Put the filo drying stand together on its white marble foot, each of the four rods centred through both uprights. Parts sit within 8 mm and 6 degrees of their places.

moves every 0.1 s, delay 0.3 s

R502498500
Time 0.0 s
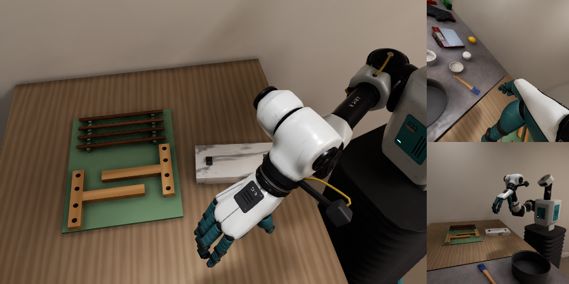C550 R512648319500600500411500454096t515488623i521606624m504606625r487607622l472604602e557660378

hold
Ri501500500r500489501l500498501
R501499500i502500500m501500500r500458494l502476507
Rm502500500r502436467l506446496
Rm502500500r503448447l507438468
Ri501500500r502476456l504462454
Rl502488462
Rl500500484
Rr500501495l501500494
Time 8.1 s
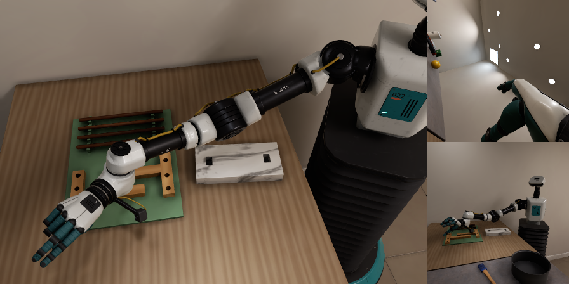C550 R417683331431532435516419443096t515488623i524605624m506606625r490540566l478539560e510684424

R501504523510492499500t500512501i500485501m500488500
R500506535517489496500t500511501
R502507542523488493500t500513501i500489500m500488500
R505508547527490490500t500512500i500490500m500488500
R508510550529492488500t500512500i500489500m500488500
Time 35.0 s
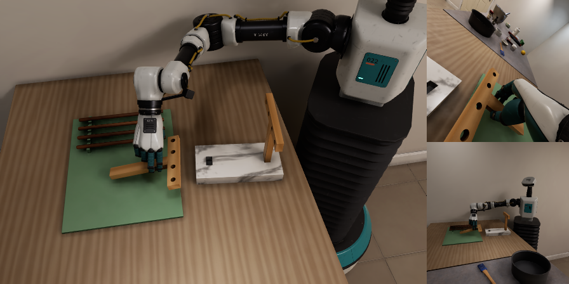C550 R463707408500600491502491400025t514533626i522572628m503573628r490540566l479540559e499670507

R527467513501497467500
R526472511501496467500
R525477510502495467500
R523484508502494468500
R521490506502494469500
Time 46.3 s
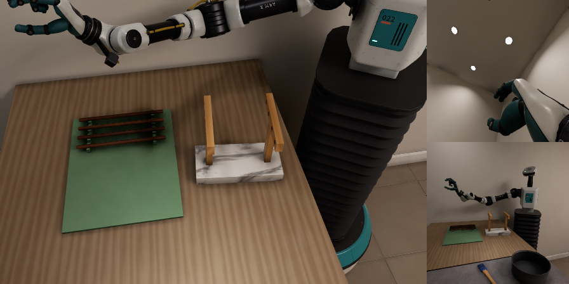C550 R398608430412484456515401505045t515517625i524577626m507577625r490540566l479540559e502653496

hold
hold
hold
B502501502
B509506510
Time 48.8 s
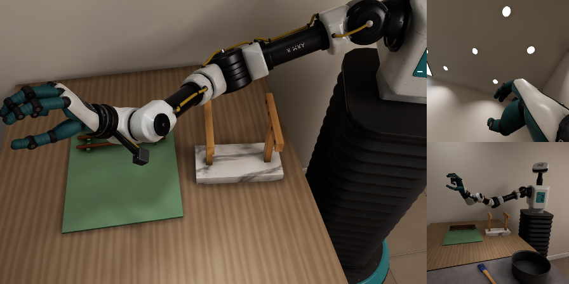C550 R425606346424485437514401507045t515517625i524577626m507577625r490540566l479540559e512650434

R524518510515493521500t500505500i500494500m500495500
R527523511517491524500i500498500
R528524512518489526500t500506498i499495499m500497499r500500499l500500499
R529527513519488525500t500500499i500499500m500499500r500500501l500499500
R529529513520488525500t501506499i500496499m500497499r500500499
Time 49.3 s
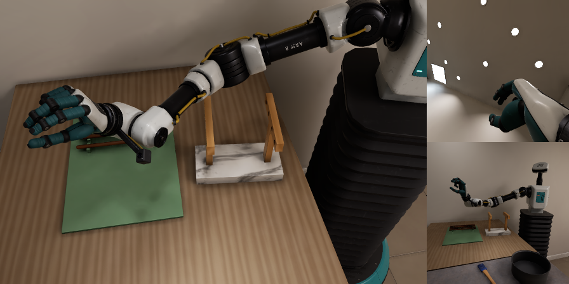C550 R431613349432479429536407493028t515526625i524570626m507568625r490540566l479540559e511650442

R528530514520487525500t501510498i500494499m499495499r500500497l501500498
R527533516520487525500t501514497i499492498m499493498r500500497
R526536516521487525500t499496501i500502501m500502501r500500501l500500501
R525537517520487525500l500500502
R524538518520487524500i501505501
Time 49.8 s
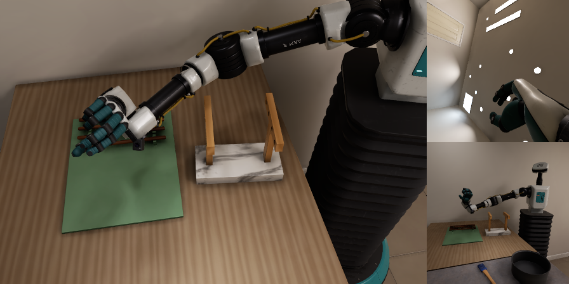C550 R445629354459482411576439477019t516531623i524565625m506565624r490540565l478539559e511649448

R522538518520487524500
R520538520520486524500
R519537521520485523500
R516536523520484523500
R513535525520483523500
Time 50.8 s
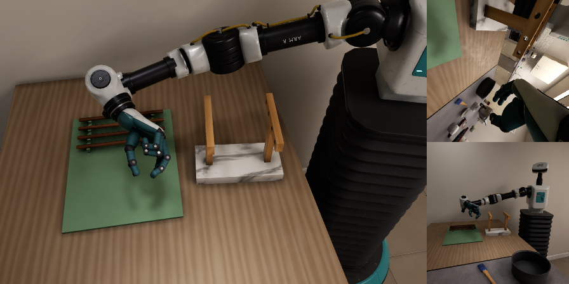C550 R463673374503538408594530516024t515528624i524566625m506567625r490540566l479539559e509643446

R498521534522481518500
R497519534522480517500
R496518534522480516500
R495518534522480515500
R495518534523480514500
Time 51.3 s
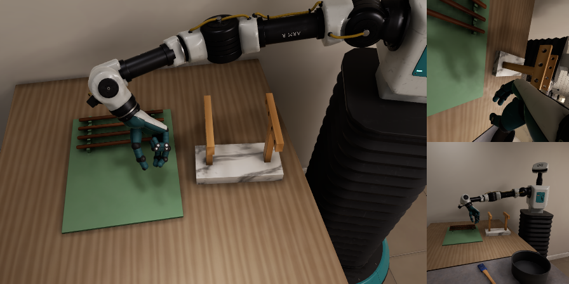C550 R462689393511573432567545559024t515528624i524566625m506567625r490540566l479539559e508637449

R494518534524479513500
R493517533524479512500
R493518534524479512500
R492518535524480511500
R491516535522481510500
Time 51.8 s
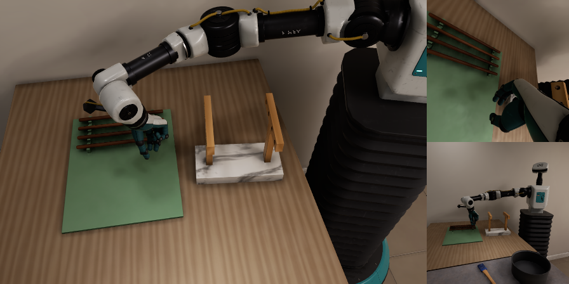C550 R457701412507596472526525593024t515528624i524566625m506567625r490540566l479539559e507634451

R491515534519483508500
R494511530512490505500
R498508524506496503500
R500502514
hold
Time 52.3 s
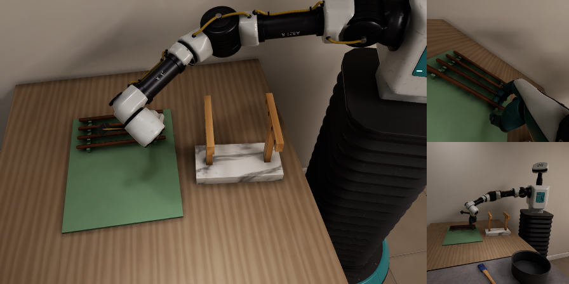C550 R450711432491599513489486598024t515528624i524566625m506567625r490540566l479539559e508635454

R502497501
hold
R502499500
R502506500
R503513499499499499500
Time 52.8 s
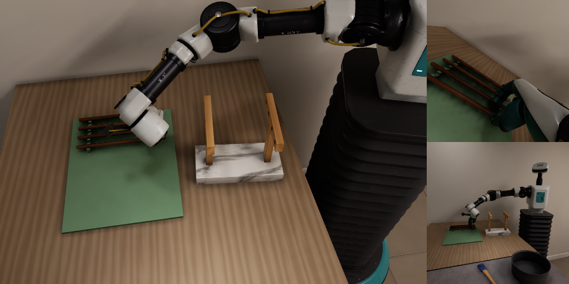C550 R449714438488598518486481597024t515528624i524566625m506567625r490540566l479539559e507633455

R503515499
R502511499
R502505499
R502500500
hold
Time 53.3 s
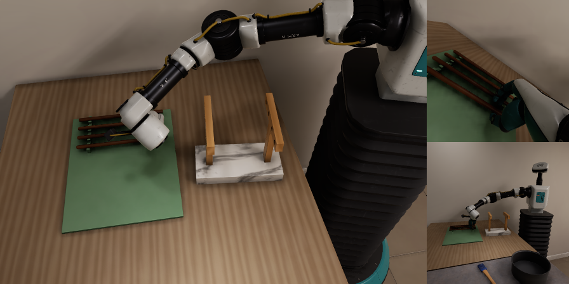C550 R449718438489598517485482597024t515528624i524566625m506567625r490540566l479539559e509640455

hold
hold
hold
R502498499
R501498499
hold
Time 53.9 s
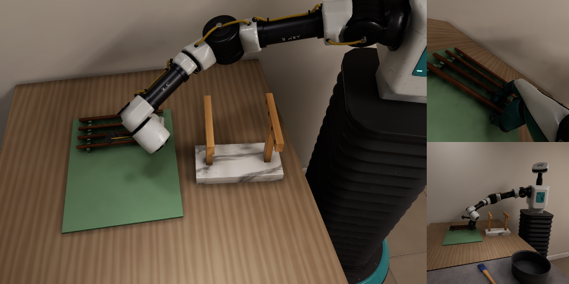C550 R449721438489598517485482597024t515528624i524566625m506567625r490540566l479539559e509643455

hold
R502497500
hold
Rt501512500i498495500m498493499
hold
Rt502513499i498495500m498493499
Rt501508499i499494500m499492499
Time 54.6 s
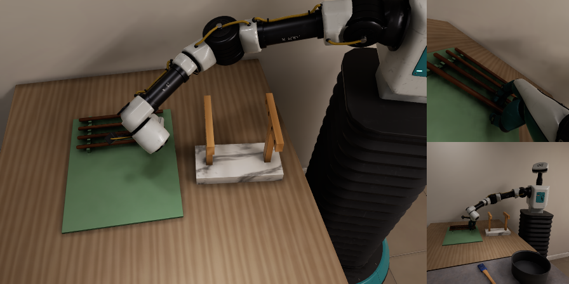C550 R449721438489598517485482597024t515528624i524566625m506567625r490540566l479539559e509643455

Rt502512497i499494500
R502498500t502516495i499494499m500492498
Rt502520493i499491497m501491496
Rt502521492i499491497
Rt502522492
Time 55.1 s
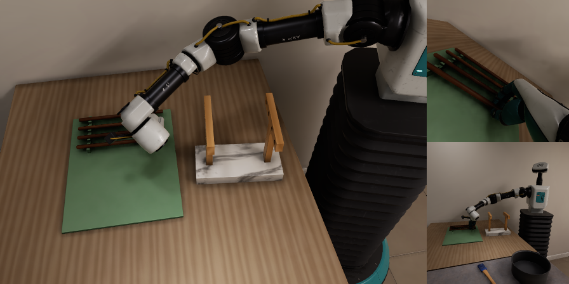C550 R449721438489598517485482597007t516538625i522560626m503560626r490540566l479539559e509643455

Rt501523491
hold
hold
R502487501
R502476498
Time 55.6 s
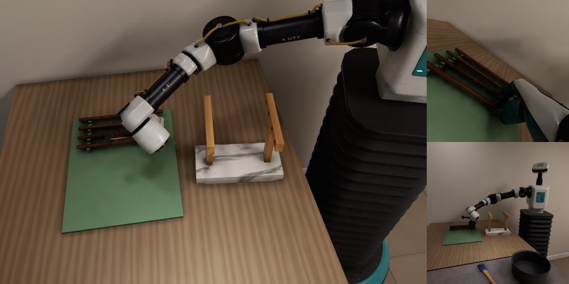C550 R449721437489598517484482597006t515539625i521561626m504560626r490540566l479539559e509643455

R502468486497500499500
R504465474493500497500
R506462464489500497500
R507461458487500496500
R508460457486500496500
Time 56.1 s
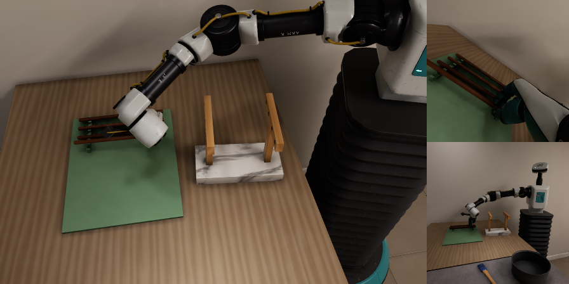C550 R449711433490599514484485598006t515540625i521561626m504561626r490540566l479539559e508635455

R509461458484500496500
R509461459484499496500
R510460460483498497500
R512460460482498497500
R512459462481498497500
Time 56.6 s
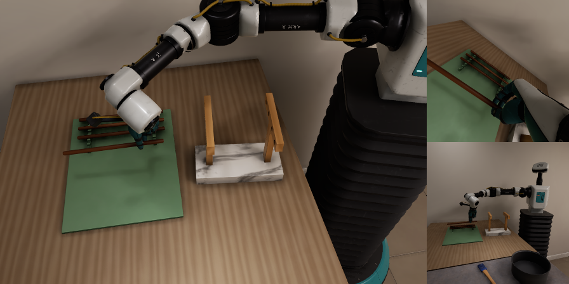C550 R452691409497599488484511598006t515540625i521561626m504560626r490540566l479539559e506624451

R513459462480498497500
R513459463480498497500
R513463466481498497500
R512465469482498498500
R510472476486498499500
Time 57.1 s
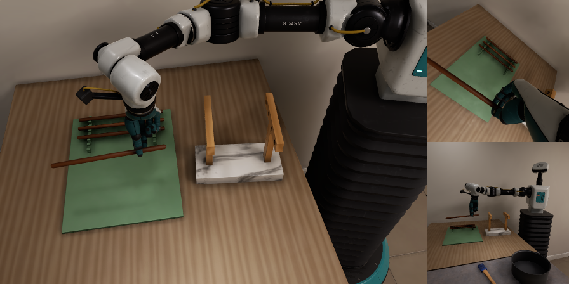C550 R458669387503589455482544588006t515540625i521562626m504560626r490540566l479539559e506624450

R508480483490499499500
R505489491494499499500
hold
R501499501500500500500
R501499501
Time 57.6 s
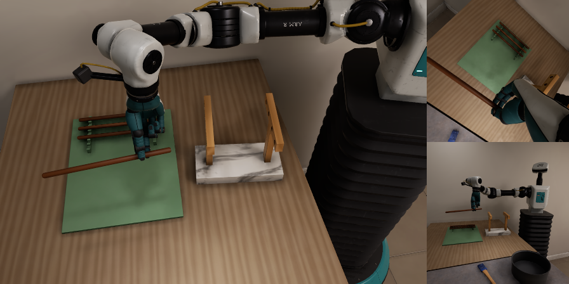C550 R463655373508575434482566573006t516540625i521562626m504560626r490540566l479539559e506627447

hold
hold
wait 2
R502499500
R502500500
hold
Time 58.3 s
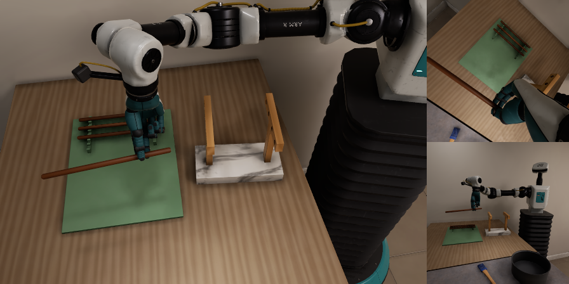C550 R463654372508575434482566573006t516540625i521562626m504560626r490540566l479539559e506627447

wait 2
B499501500
B496506500
B492512500
B488518500
B484524499
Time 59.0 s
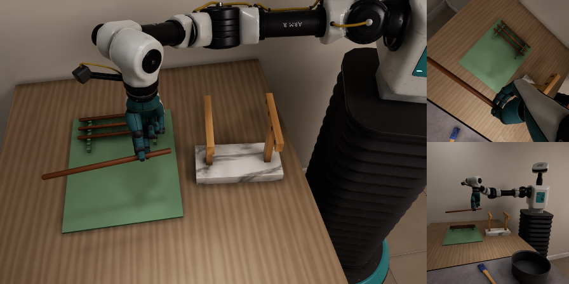C550 R463655372508575434482566573006t516540625i521562626m504560626r490540566l479539559e507627447

B480529499
B477534499
B474538499
B471542498
B469545498
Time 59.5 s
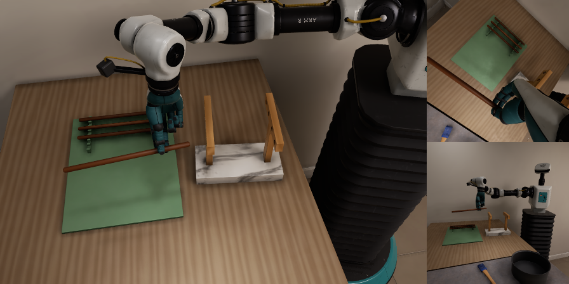C550 R475655378508575434482566573006t516540625i521562626m504560626r490540566l479539559e518627453

B467548499
B466549499
B466550498
B465551498
B466550499
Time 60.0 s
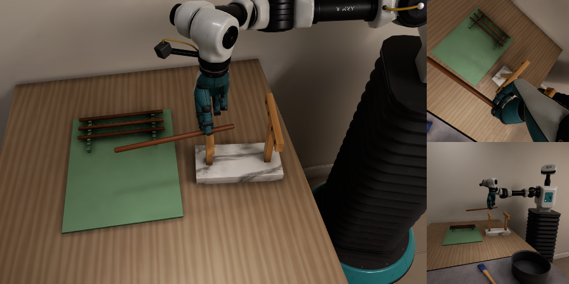C550 R500655391508575434482566573006t516540625i521562626m504560626r490540566l479539559e544627466

B467549499
B469546498
B470543498
B473539499
B476535499
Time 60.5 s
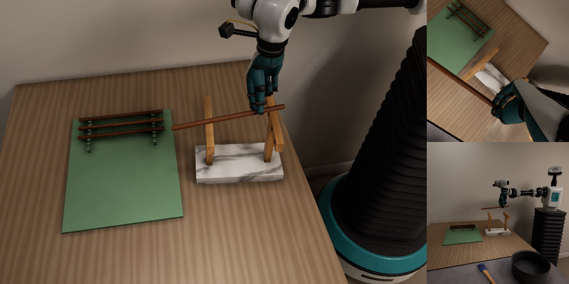C550 R530654407507574434483566573006t516540625i521562626m504560626r490540566l479539559e574627480

B479530499
B483524499
B487519500
B491514500
B496507500
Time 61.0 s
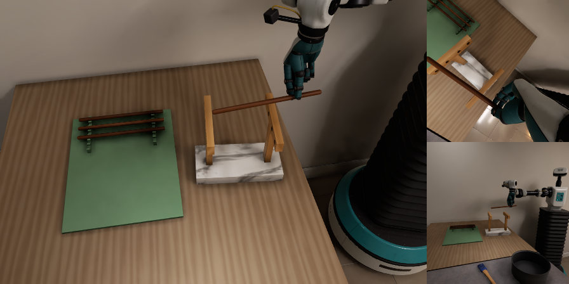C550 R553654419507574434483567573006t516540625i521562626m504560626r490540566l479539559e597627492

hold
hold
hold
hold
hold
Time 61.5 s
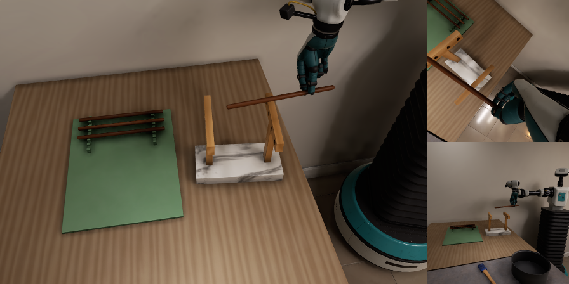C550 R559655422507574434483566573006t516540625i521562626m504560626r490540566l479539559e604627495

hold
hold
hold
hold
hold
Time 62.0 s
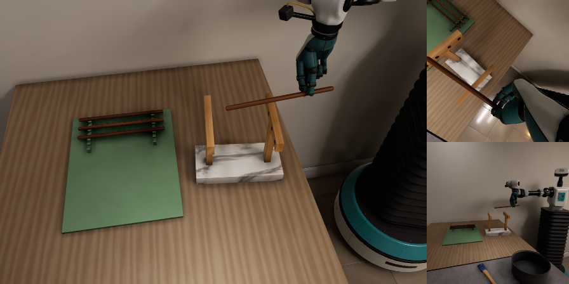C550 R559655421507575434483566573006t516540625i521562626m504560626r490540566l479539559e604627495

R512503494501501501500
R524507486502502503500
R536511479502504505500
R545515475501505507500
R552517477500505508500
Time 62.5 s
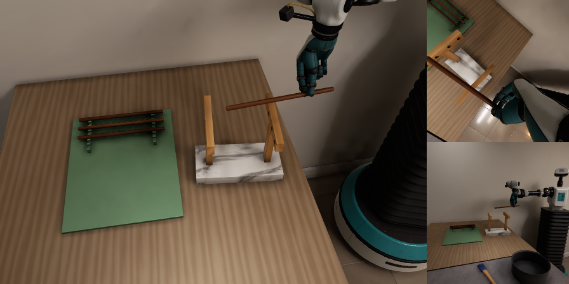C550 R560655420506575434483566573006t516540625i521562626m504560626r490540566l479539559e604627495

R557518481498505507500
R560518487496505505500
R557518492494504502500
R542525494494503496500
R523531494496503492500
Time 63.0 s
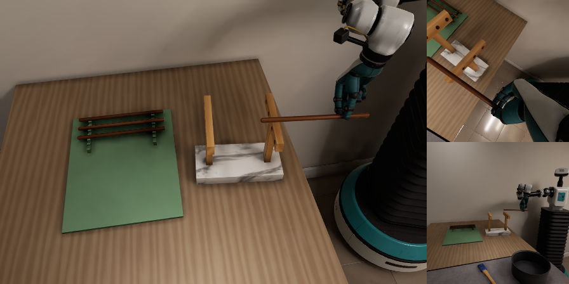C550 R584664409491575435482563575006t516540625i521562626m504560626r490540566l479539559e605634493

R501523495498502493500
R488510497499500496500
R489501499
hold
hold
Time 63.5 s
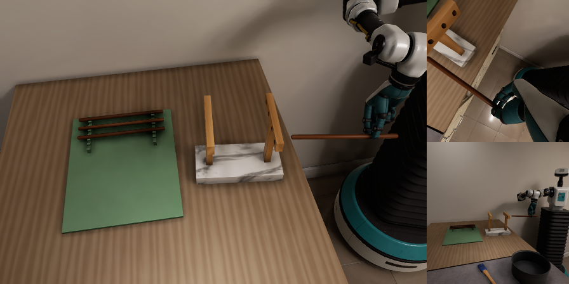C550 R601678405490570429490570571006t516540625i521562626m504560626r490540566l479539559e605639495

hold
hold
hold
R500498499
R500498499
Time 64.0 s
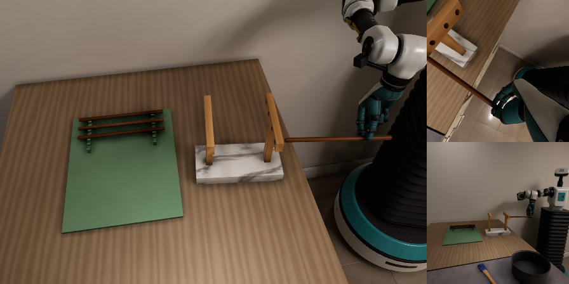C550 R598678405491570429490570571006t516540625i521562626m504560626r490540566l479539559e605637496

hold
hold
R501498499
R500498499500499500500
R499498499501498501500
R499499499501498501500
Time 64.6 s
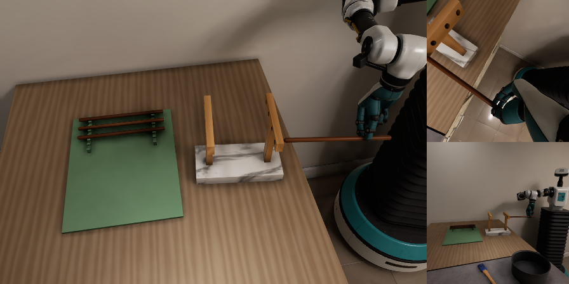C550 R598678405491570429490570571006t516540625i521562626m504560626r490540566l479539559e605637496

R497499499
R494499499
R490498499
R485498499
R478498498
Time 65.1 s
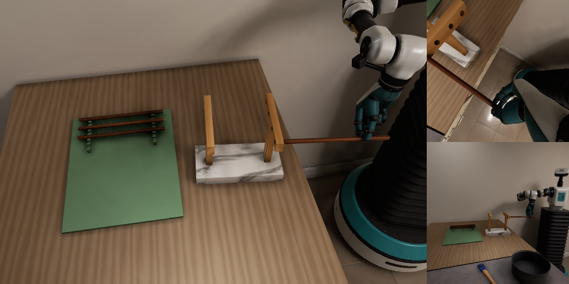C550 R596678404492571430488570571006t516540625i521562626m504560626r490540566l479539559e605638495

R471498498
R465499497
R460498497
R459498497
R459498497
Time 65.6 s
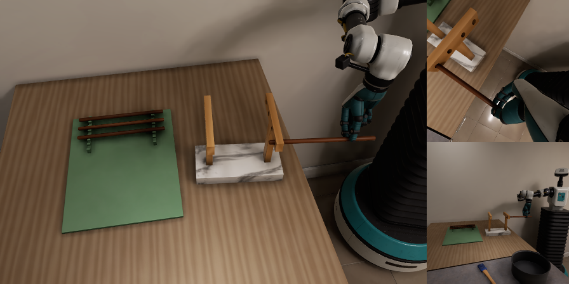C550 R586678404493571430488569571006t516540625i521562626m504560626r490540566l479539559e606639494

R462499497
R466499498
R473498499
R481498499
R487498499
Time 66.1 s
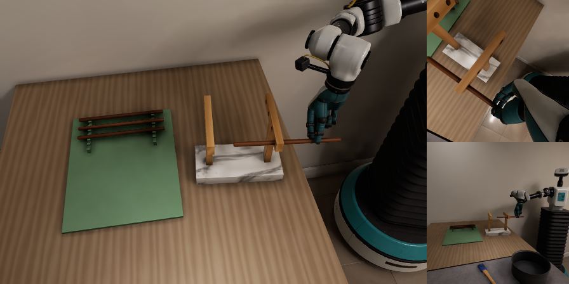C550 R563678403493571430489570571006t516540625i521562626m504560626r490540566l479539559e607645485

R490498500
R490497500
R491498500
R495498500
hold
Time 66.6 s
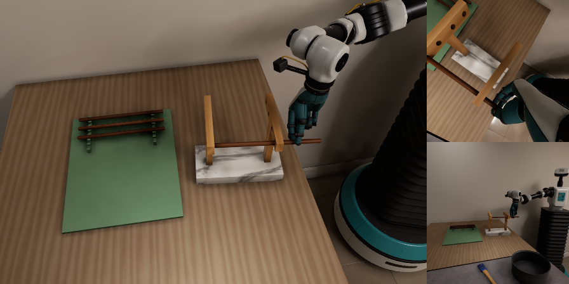C550 R552678402493571430488569571006t516540625i521562626m504560626r490540566l479539559e608644477

hold
hold
hold
hold
R502498502
hold
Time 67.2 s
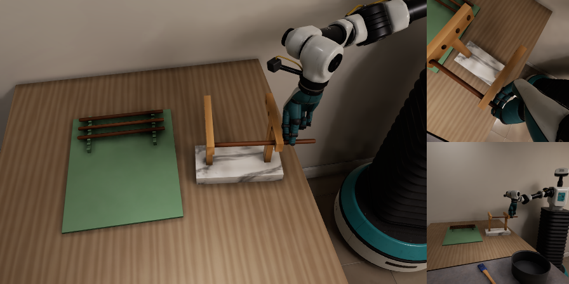C550 R549678402492571430488569571006t516540625i521562626m504560626r490540566l479539559e608644475

R502497502
hold
R502498501
Rt498503499i500492498m500492497
R501501501t499501499i500497499m500497499
R501504501t500499500i500501500m500501500
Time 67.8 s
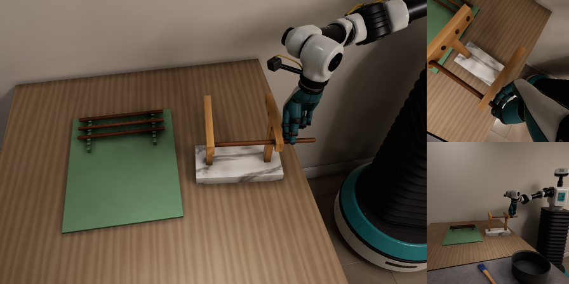C550 R549678402492571430488569571006t516540625i521562626m504560626r490540566l479539559e608644476

R502503501t500500499i499505500m500505500
R504501501t500498499i499507500m500506500
R512499501t500490499i501507500m501508500
R522497501t500488499i502503499m502503500
R533496502t500492500i503500499
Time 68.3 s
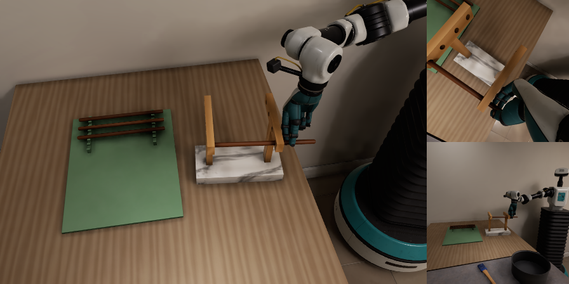C550 R549680402492571430488570571010t515537625i521562626m504561626r490540566l479539559e608644476

R540496502t500498500
R539496502i501499500m501500500
R533496501
R521493496
R509491492
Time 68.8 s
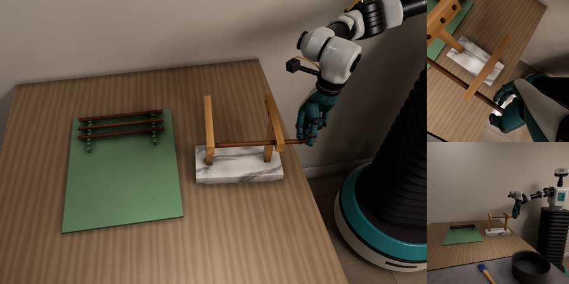C550 R560679402492571430488569571026t515526624i523567625m505566625r490540566l479539559e607645484

R497492492
R486495494500499500500
R480497497
R478497499
R481498500
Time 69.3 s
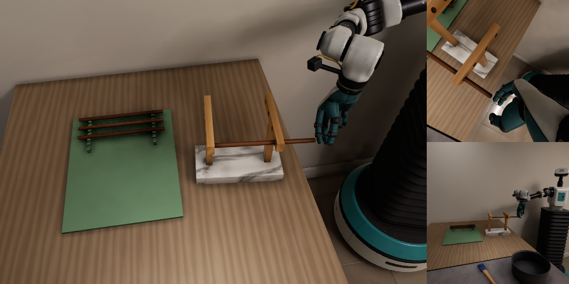C550 R570677400492571430488569571025t515527624i523567625m506567625r490540566l479539559e607646485

R485498500
R492498500
hold
hold
hold
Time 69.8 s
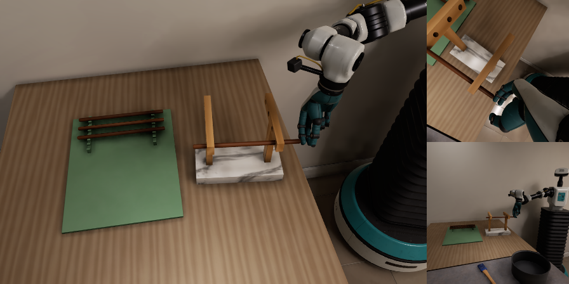C550 R559676399493571430488570571025t515527624i523567625m506567625r490540566l479539559e608646478

hold
R511498501
R519496503
R515487513504498504500
R503477525508495508500
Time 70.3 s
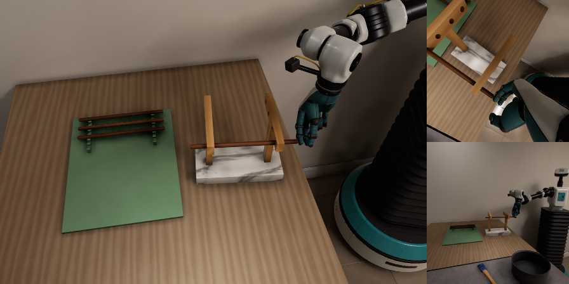C550 R558676399492571430488569571025t515527624i523567625m506567625r490540566l479539559e608646478

R487474532510493512500
R474476534511493515500
R470480531511493516500
R472483528510494515500
R479486521507495512500
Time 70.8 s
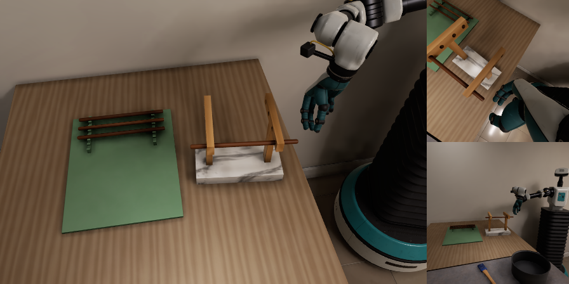C550 R561669408488576436476560576025t515527624i523567625m506567625r490540566l479539559e606640487

R486489514505497509500
R494493507503499505500
R499497502
R501499500500500501500
hold
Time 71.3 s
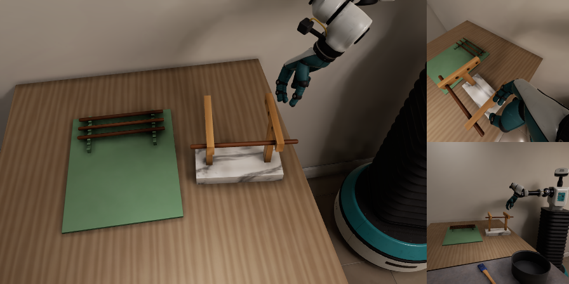C550 R547662422475581446456540580025t515527624i523567625m506567625r490540566l479539559e604626497

hold
hold
hold
hold
hold
hold
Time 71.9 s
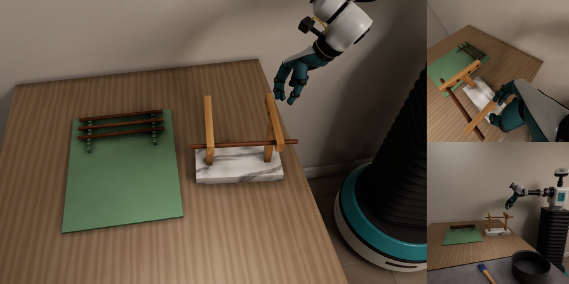C550 R546661422474581447455538581025t515527624i523567625m506567625r490540566l479539559e604625498

B501498500
R502499500 B504493500
B509485500
B513476499
B518468499
B521461499
B525455499
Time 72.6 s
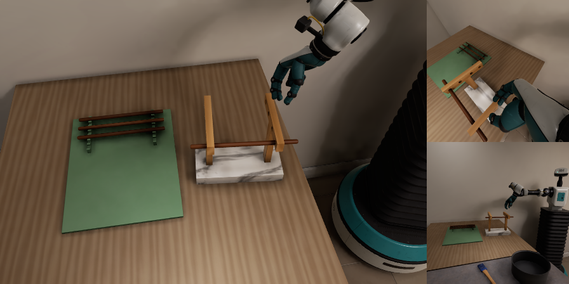C550 R542661421473580447455538581025t515527624i523567625m506567625r490540566l479539559e601625496

B528450499
B530446499
R502498498 B531443499
B533441499
B533441499
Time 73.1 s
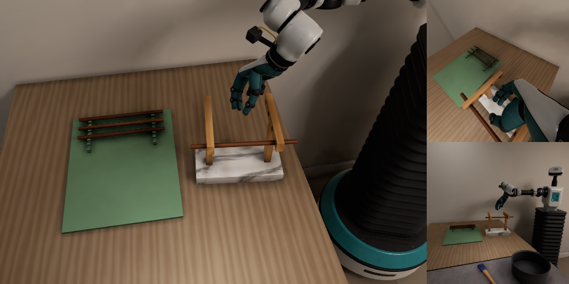C550 R518662414473581447455538581025t515527624i523567625m506567625r490540566l479539559e577625488

B533441499
B532442499
B531445499
B528450499
B525455499
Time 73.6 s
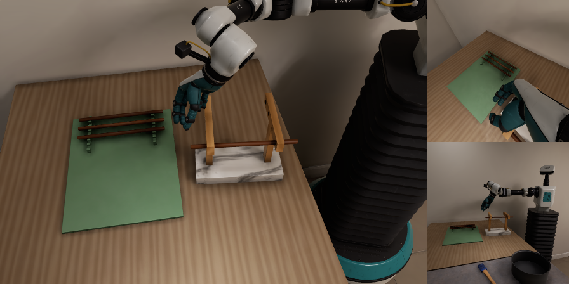C550 R480662401473581447456538581025t515527624i523567625m506567625r490540566l479539559e542626477

B522461500
B518467500
B514475499
R503497503500500500500 B510483499
B505491500
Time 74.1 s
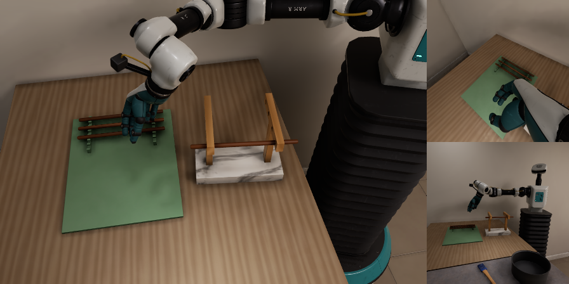C550 R454662392473581447456538581025t515527624i523567625m506567625r490540566l479539559e513625467

R504497502
hold
hold
hold
hold
